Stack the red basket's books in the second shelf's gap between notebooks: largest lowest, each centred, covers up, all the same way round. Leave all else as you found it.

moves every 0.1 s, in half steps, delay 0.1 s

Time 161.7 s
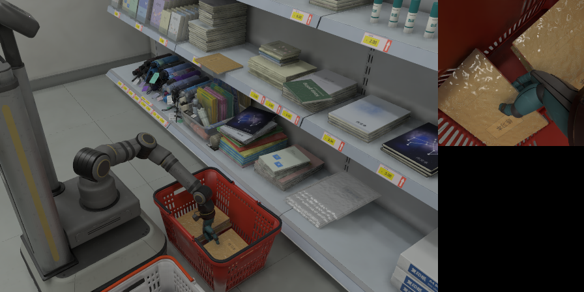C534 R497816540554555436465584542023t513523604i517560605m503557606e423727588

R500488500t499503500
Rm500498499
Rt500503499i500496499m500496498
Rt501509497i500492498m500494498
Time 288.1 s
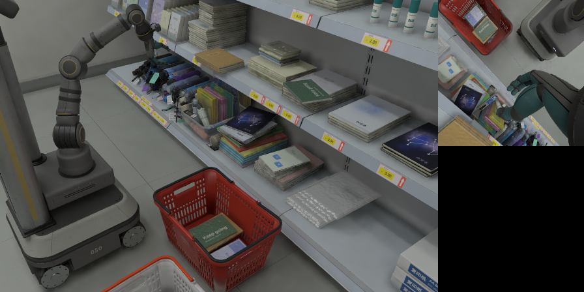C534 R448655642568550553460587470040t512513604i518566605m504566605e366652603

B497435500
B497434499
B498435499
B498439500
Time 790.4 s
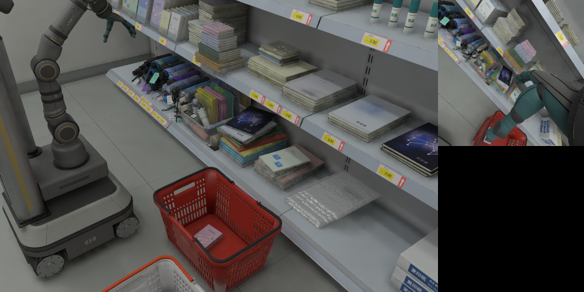C534 R402633637499600497578503563081t513480599i518598599m504598601e342645593

hold
hold
B500495500
B500486500
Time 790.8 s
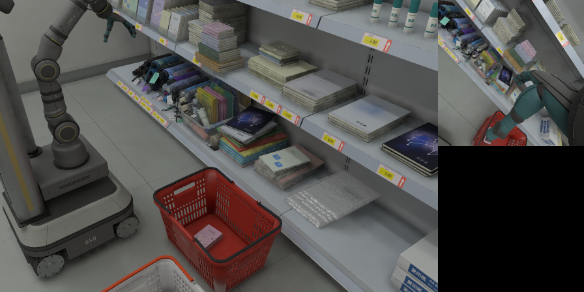C534 R402633636499600496578503563081t513480599i518598599m504598601e342645593

B499474501
B499462501
B499452501
B499444501
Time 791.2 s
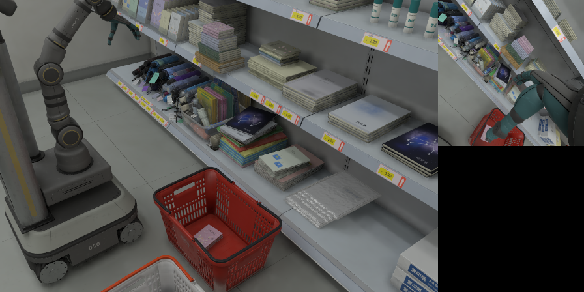C534 R413633622499600497578503563081t513480599i518598599m504598601e351645581

B498438501
B498434501
B498433502
B499434502
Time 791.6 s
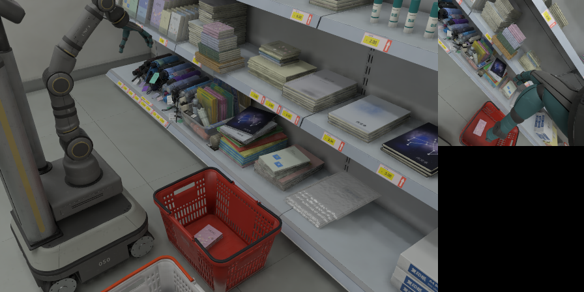C534 R427633603499600497577503563081t513480599i518598599m504598601e367645560

B499437501
B499442501
B499450501
B499459501
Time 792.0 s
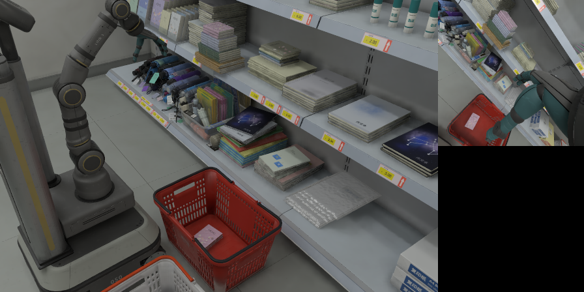C534 R442633584498600497577503564081t513480599i518598599m504598601e382645540

B499470501
B499482500
hold
hold
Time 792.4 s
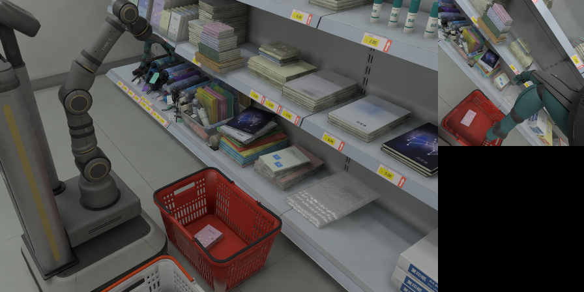C534 R448633577498600497577503564081t513480599i518598599m504598601e388645533

hold
hold
R512532493500510500500t500500499m500501499
R522566488500522500500t500499499i500501499
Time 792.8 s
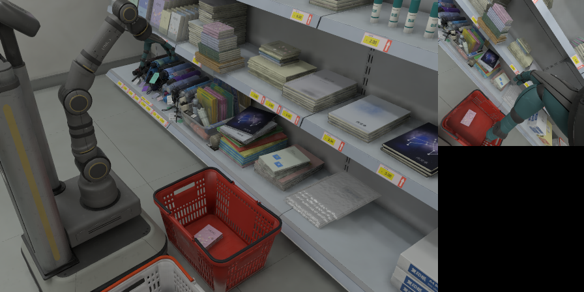C534 R448635577498600497578503562081t513481598i518598599m504598600e387645533

R534602482498534499500
R539624478498540499500m500501500
R545644475497548498500
R549658473498552499500
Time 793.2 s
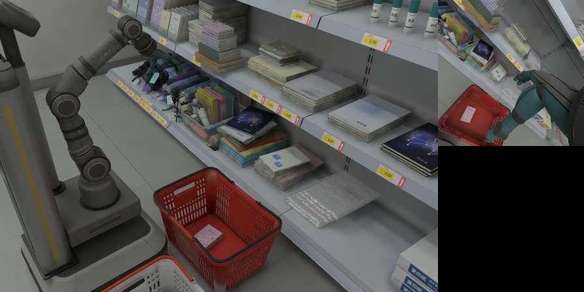C534 R453651574498600496589503546081t513480598i518599598m504599600e377647527

R553668470497556498500
R554672469497556498500
R554674469497556498500
R553674468498556499500
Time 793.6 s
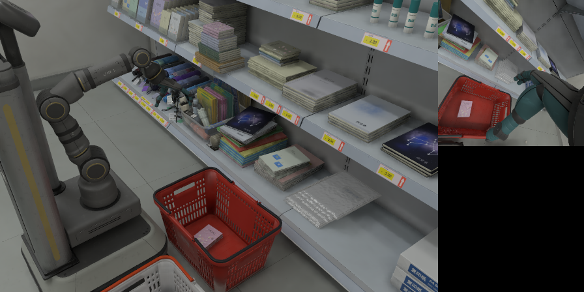C534 R462678570498600496599503517081t513480598i518599598m504599600e371648527

R553674468498556499500
R553674468498556499500
R554674469497556498500
R553672470497558498500
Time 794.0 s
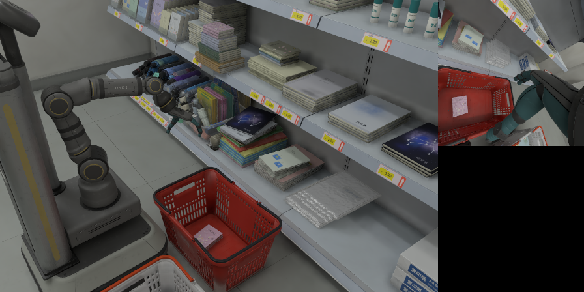C534 R471709564497600495598502482081t513480598i518599598m504599600e376646533

R553672470498558499500
R553672470498556499500
R551674474499554497500
R549676477499550497500
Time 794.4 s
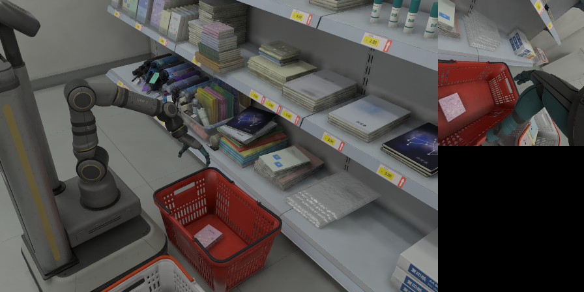C534 R480736559495600495588502453081t513480598i518599598m504599600e396646539

R543678485498546496500
R538680494498540496500
R531680501498532496500
R523682508498524496500
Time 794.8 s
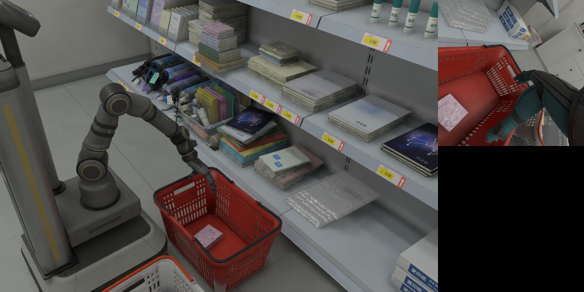C534 R485761558495600495577501437081t513480598i518599598m504599600e422655545

R517682518498516496500
R509682525
R505680532e587638565
R502678533
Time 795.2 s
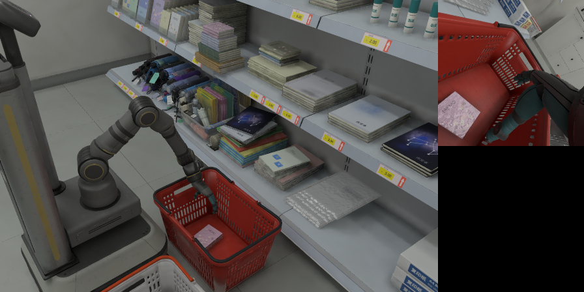C534 R487793562495600495573500431081t513480598i518599598m504599600e439673555

R501668532
R500652529
R500628526499500497500
R501602520
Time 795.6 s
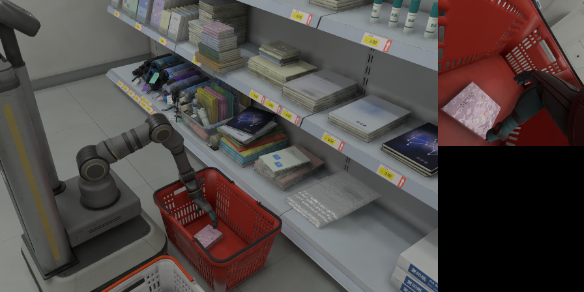C534 R486814566496600495572499431081t513480598i518599598m504599600e447695563

R500566514
R500534507498500499500
hold
hold
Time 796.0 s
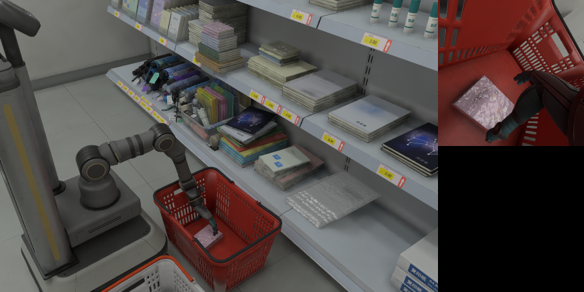C534 R486823568496600494572498431081t513480598i518599598m504599600e447703566

hold
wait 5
R500518500500498500500t500502501m500499500
R500538500t500505502i500497501m500497500
R498552499500496500500t500502501i500498501m500498501
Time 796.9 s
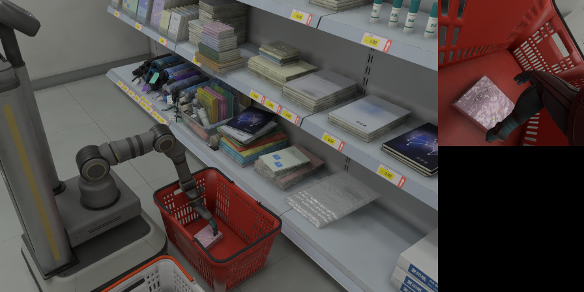C534 R486826568496600493573498431081t513482599i518597599m504598600e447706566

R498556499t500502501
R498548499t500508503i500495502m500498501e501548498
R498540499t500516504i499491503m500495501
R500532500t500498499i500501500m500500501
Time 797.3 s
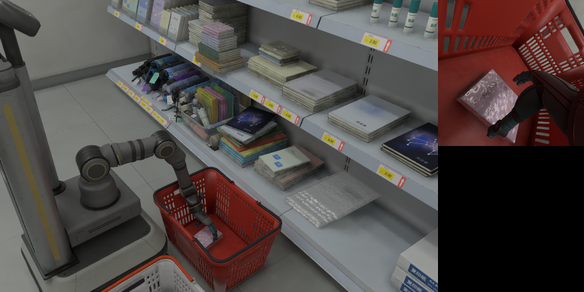C534 R486833568496600493574498432081t513490602i518592601m504595601e447713566

R500528500t500497499i500503499m500501500
R500520500t500502501i500499501m500498501
Rt500495499i500502500m500501500
Rt500494498
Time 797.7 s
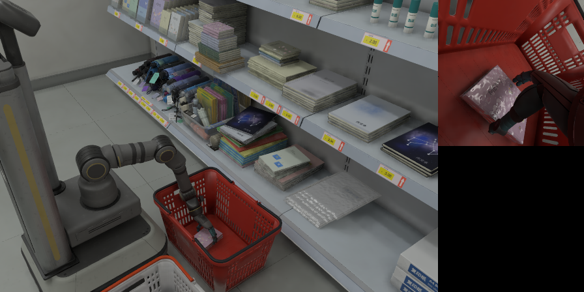C534 R486837568497600493574498432081t513489602i518594601m504595602e447717566

Rt500498500i500501500m500499501
Rt500507504i500493504m500492504
Rt500512504i500487505m500488504
Rt500512503i500486504m500488502
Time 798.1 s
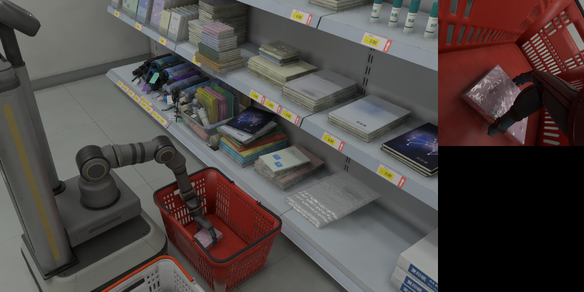C534 R486837568497600494574498432081t513490603i518591604m504589605e447717566

Rt500501500i500494502m500501500
Rt500508502i500497501m500502500
Rt500518504i500494502m500500501
Rt501523504i500490502m500495500
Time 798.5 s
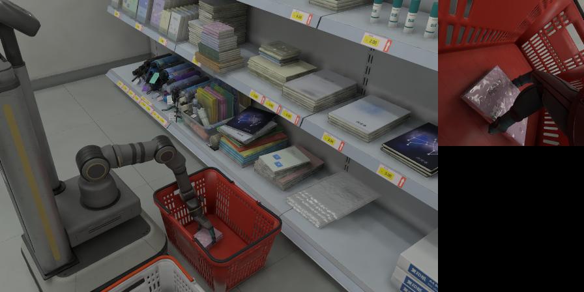C534 R486837568497600493574498432081t512490603i518588604m504589605e447717566

Ri500489503m500495500
Rt501523504i499484504m500490501
Ri499483504m500490501
hold
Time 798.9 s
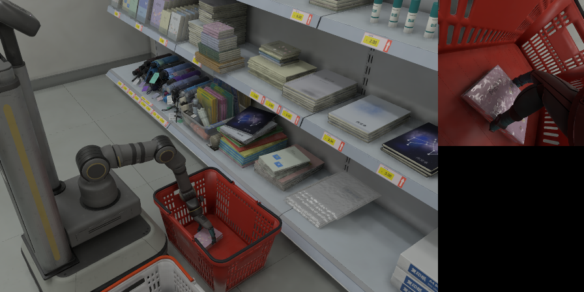C534 R486836568497600494574498432081t512490603i518589604m504588605e447717566

hold
Ri500485503
hold
R500500500
R500490500
R500478500
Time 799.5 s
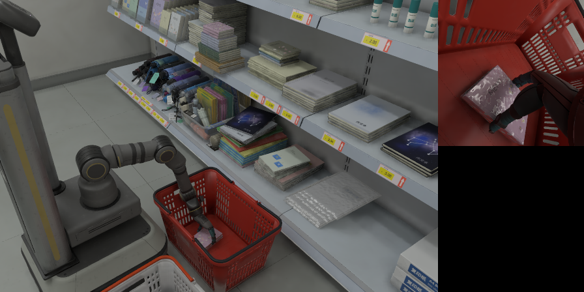C534 R486836568496600494574498432081t512490604i518588605m504587605e447717566

R500462500
R500448500
R500428500
R501412498
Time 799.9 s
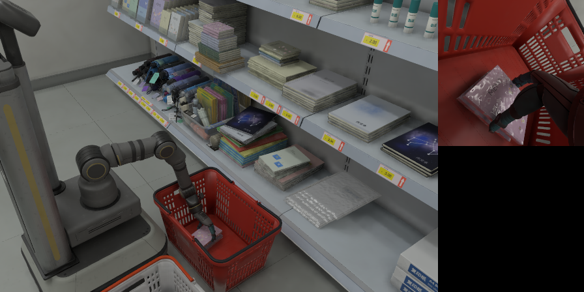C534 R486828568497600494574498432081t513490604i518588605m504587605e447709566

R501394491500502500500
R502380487502504501500e492390473
R501362477502508501500e485376457
R501346469502512501500e473366446
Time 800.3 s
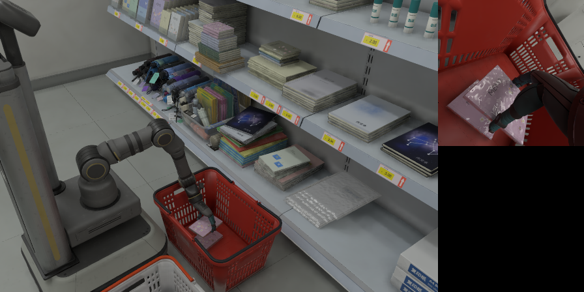C534 R486808566497600495572499430081t513490604i518588605m504587605e446692563

R502334465499512502500e459364439
R500328464499512502500
R499326466
R495324468
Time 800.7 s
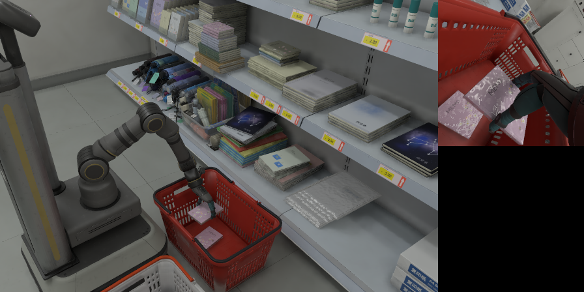C534 R487781560496600495568499427081t513490604i518588605m504587605e438671554

R491322475501498503500t501524504i499487503
R483322482501490503500
R476324489501480503500
R469324496500470500500
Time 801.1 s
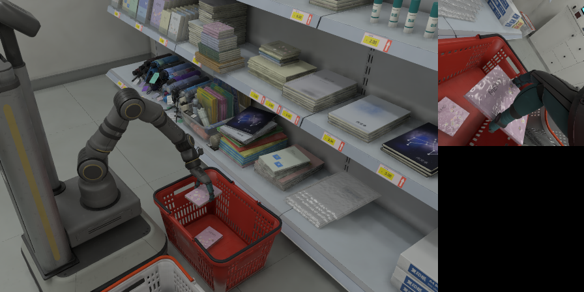C534 R484757558496600495571500429081t513491604i517588604m504588605e421654545

R463326505500460500500
R457326510500452500500
R454328515499446502500
R452328518497444501500
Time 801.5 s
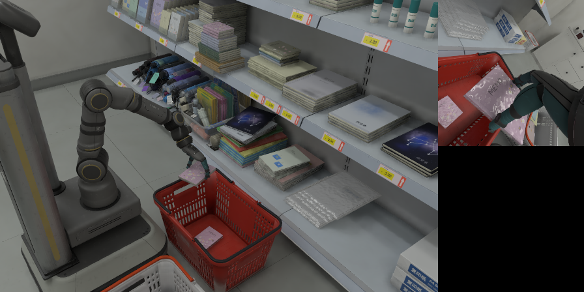C534 R477727559497600494587500451081t513491604i517588604m503588605e395646539

R451328520498442499500
R450328522500440500500
R450328522500438500500
R450326522500438500500
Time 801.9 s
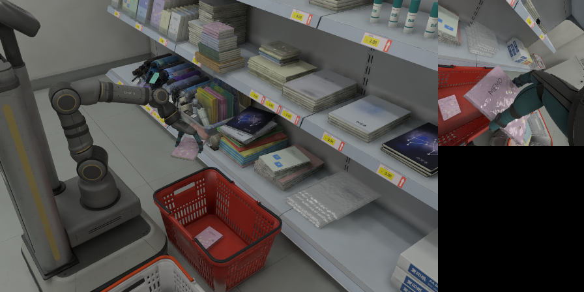C534 R470703561500600493597499476081t513491604i517588604m503588605e375647533

R450326522500438500500
R451326520500440500500
R451326520500440500500t499523503
R449326519500440500500
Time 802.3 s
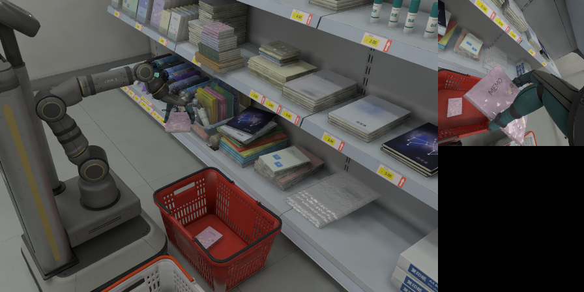C534 R462676564502600493600498509081t513491604i517589604m503588605e368649527

R449326519500440500500
R452330518500440500500
R455340518500444500500
R458352516500448500500
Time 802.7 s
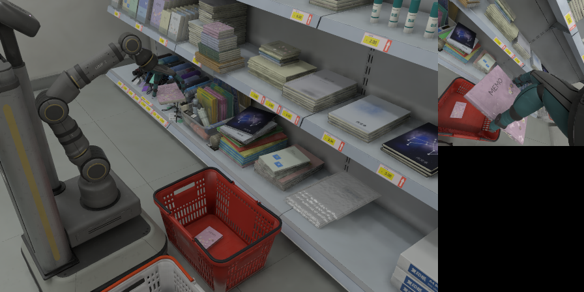C534 R455650567504600495592498539081t512491604i517589604m503588605e374648525

R462368513500452500500
R468386512500460500500
R479422510500472500500
hold
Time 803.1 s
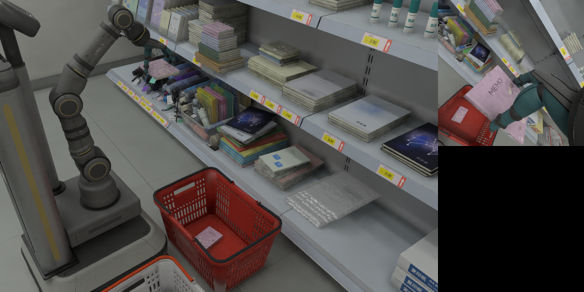C534 R449631569506600496580498559081t512491604i517589604m503588605e384646530

hold
hold
hold
hold
hold
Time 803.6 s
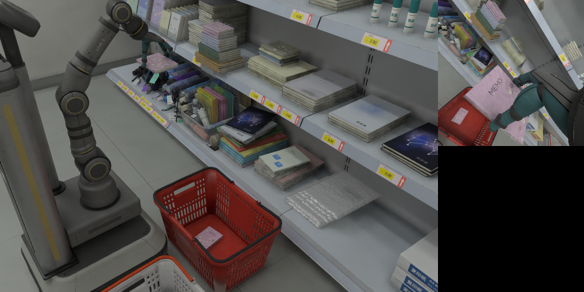C534 R448629569506600496579498561081t512491604i517589604m503588605e386645531

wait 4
B500503500
Ri500487503m500490501 B501510499
B502522498
R501500503 B503534497
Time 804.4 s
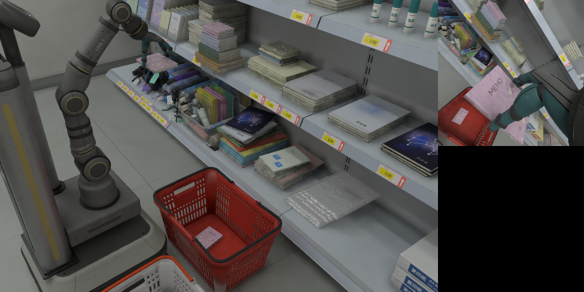C534 R447629571505600496579498561081t512491604i517588604m503588605e383645535

B503545496
B504553495
B505560494
B505564493
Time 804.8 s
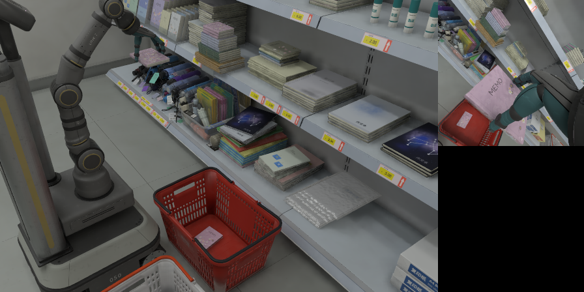C534 R437629587505600496580498560081t512491604i518588604m503588605e371645552

B505567493
B505568493
B505566494
B505562494
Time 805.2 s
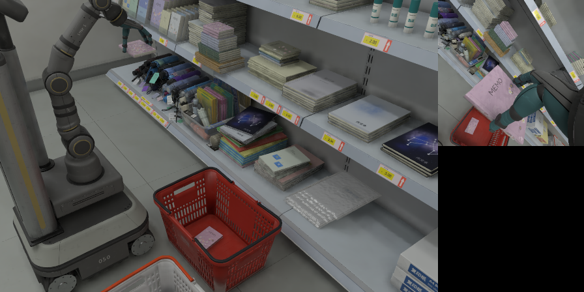C534 R422629609505600496581498559081t512491604i518588604m503588605e356645576

B505555495
B504547495
B503538496
B502527497
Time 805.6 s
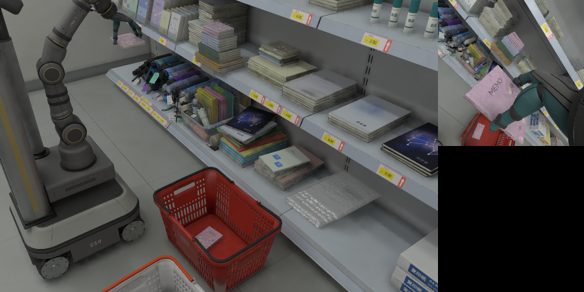C534 R410629627505600496582498557081t512491604i518588604m503588605e345645593

B501515499
B502505500
B509502500
B519502500
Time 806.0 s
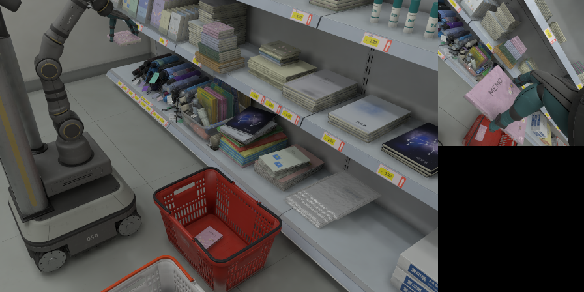C534 R408629632505600496582498557081t512491604i518588604m503588605e344645598

B530504500
B540506500
B550508500
B557509500
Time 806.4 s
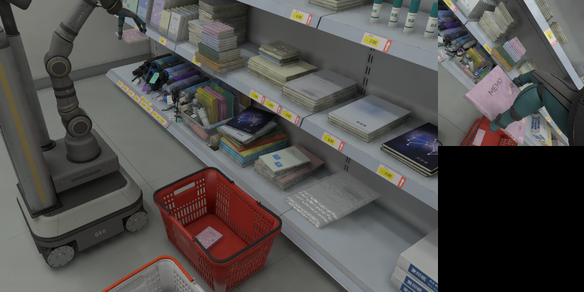C534 R420629643505600496582498557081t512491604i518588604m503588605e355645609

B562509500
B566510500
Ri500488503m500489501 B568510500
B569510500
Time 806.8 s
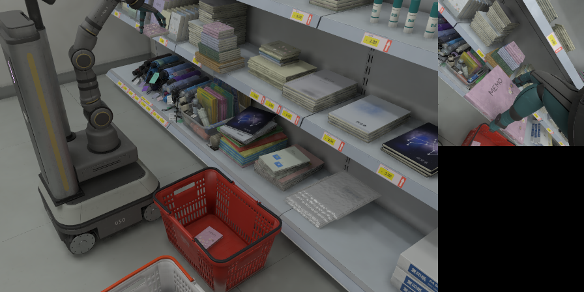C534 R437629660505600496582498557081t512491604i518588604m503588605e375645628

B567510500
B564510500
B558509500
B551508500
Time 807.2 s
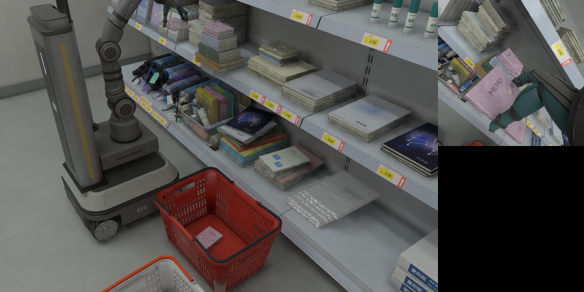C534 R459629682505600496582498557081t512491604i518589604m503588605e395645647

B543507500
B534505500
B524503500
B513502500
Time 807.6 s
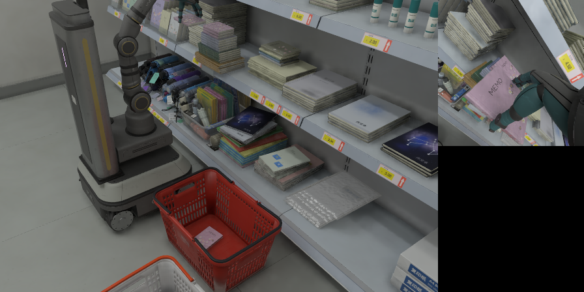C534 R470629692505600496582498557081t512491604i518589604m503588605e406645658

hold
hold
hold
hold
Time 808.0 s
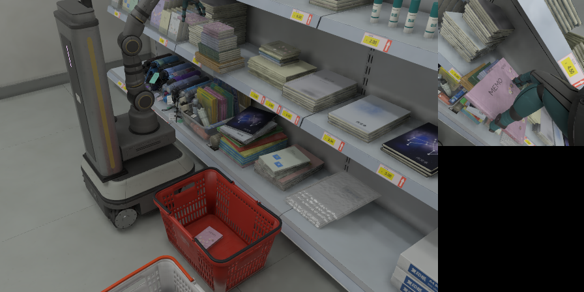C534 R471629694505600496582498557081t512491604i518589604m503588605e406645659

hold
R520506514501500498500
R539516528502500497500
R567526549505500496500
R582534562507500492500
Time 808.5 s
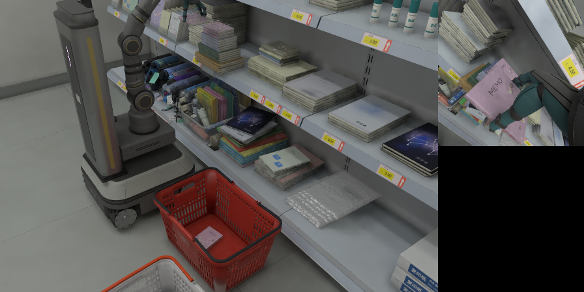C534 R474630696506600496582497557081t512491604i518589604m503588605e408645660

R589536569507500492500
R587536565505500491500
R578530557
R565526547
